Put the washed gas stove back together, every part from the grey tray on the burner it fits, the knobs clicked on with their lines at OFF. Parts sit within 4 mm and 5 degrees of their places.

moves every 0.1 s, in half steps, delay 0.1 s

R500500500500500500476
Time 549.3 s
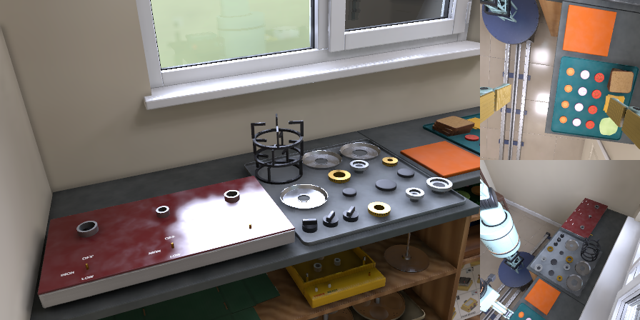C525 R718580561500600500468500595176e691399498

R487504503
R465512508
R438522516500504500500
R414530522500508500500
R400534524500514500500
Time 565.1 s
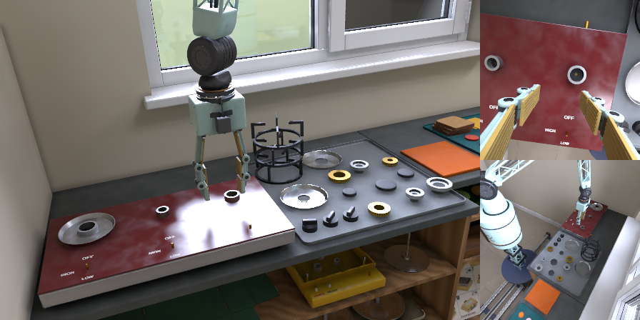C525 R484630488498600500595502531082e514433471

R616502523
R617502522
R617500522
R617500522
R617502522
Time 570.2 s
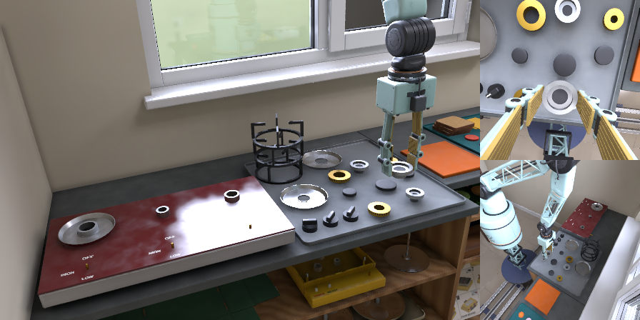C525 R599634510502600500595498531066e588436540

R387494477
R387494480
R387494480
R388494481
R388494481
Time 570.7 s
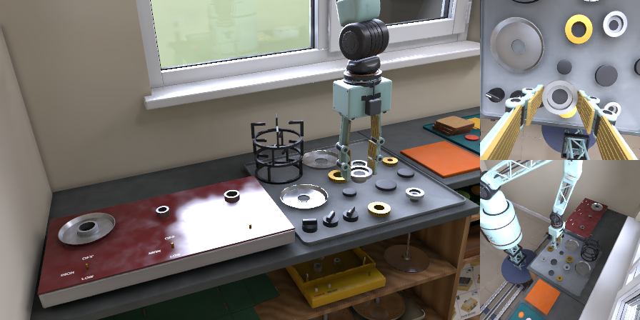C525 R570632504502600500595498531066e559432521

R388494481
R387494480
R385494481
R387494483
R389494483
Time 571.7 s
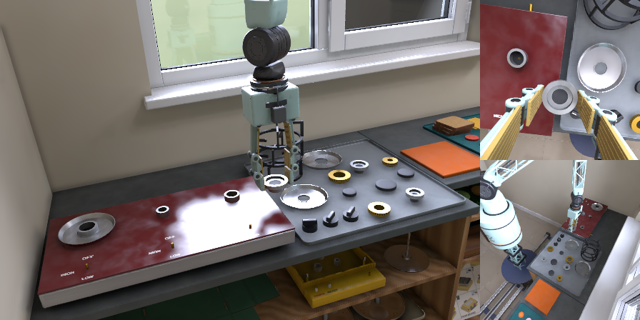C525 R512629493501600500595499531066e527428485

R383494478
R386494478
R387494477
R386494478
R387494480
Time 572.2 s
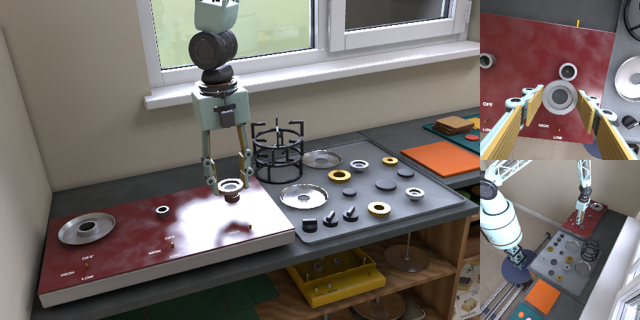C525 R483628488502600500595498531066e516431471

R387494480
R387494480
R386494478
R387494480
R387496480
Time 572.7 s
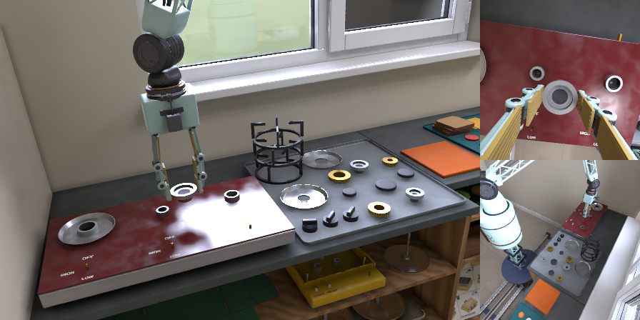C525 R454626482502600500595498531066e507438461

R387494480
R388494479
R387494480
R387496480
R387500480
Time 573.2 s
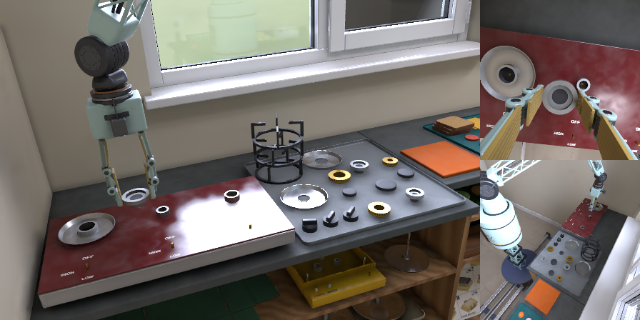C525 R425624476502600500595498531066e498450453

R390508480
R394518482
R401530484
R430540488
R462542495
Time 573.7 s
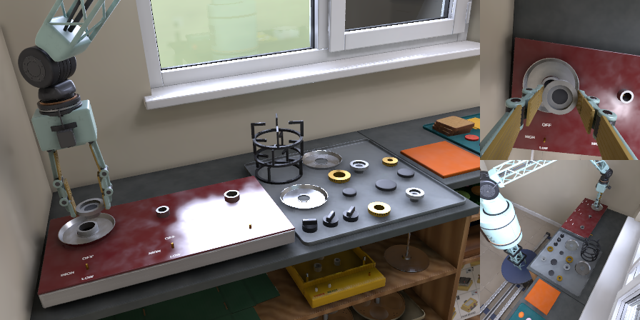C525 R398628471503600500595497531066e489471447

R487528500
hold
R501500502
hold
hold
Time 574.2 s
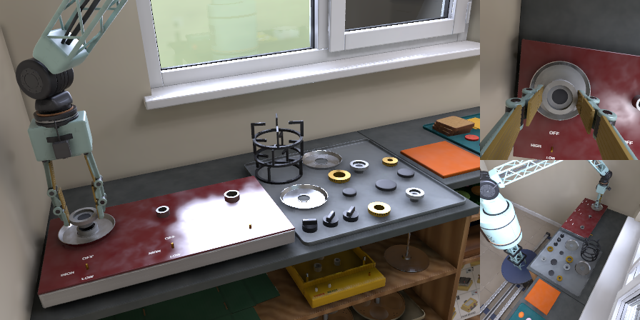C525 R395632471500600500595500531066e487478447

hold
hold
R501500502
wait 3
R500502500
R499506498
R499510498
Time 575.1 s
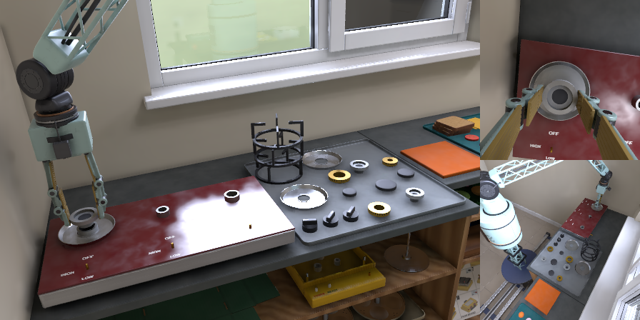C525 R395633471500600500595500531066e487478447

R500510500
R502512499
R502514499
R500516500
R498516501
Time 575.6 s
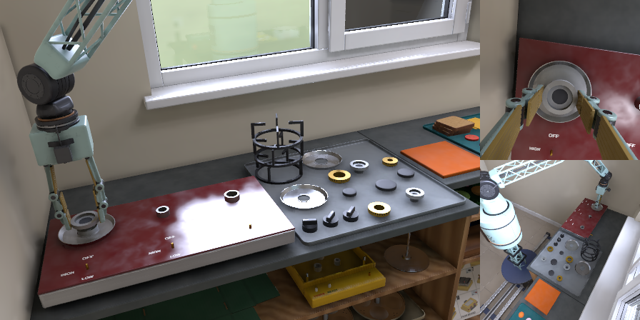C525 R395636471500600500595500531066e487481447

R500510500
hold
R500500500
hold
R498500501500500500513
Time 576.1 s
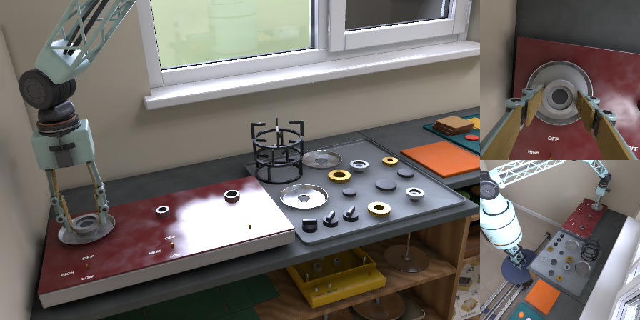C525 R395638471500600500595500531066e486482447

hold
R500500500
hold
hold
hold
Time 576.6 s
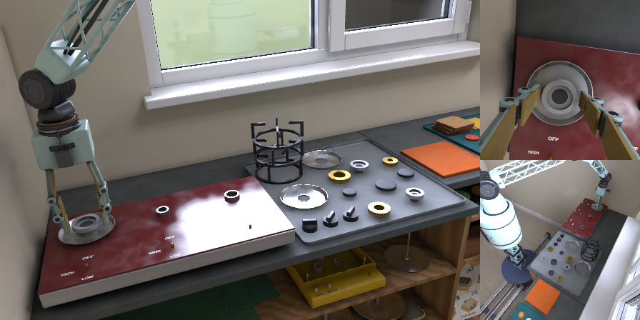C525 R395638471500600500595500531080e486482447

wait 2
R503478500
R511456504
R539442509
R571452516
R597468523499502498500
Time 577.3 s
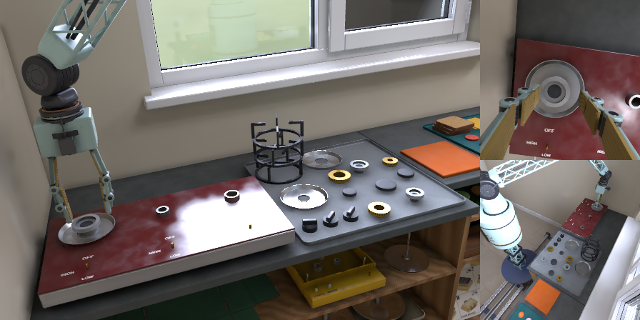C525 R400630472499600500595501531080e488473447

R608480527499504498503
R614496527499504496500
R614502527499506496500
R614504527499506496500
R614504527499508496500
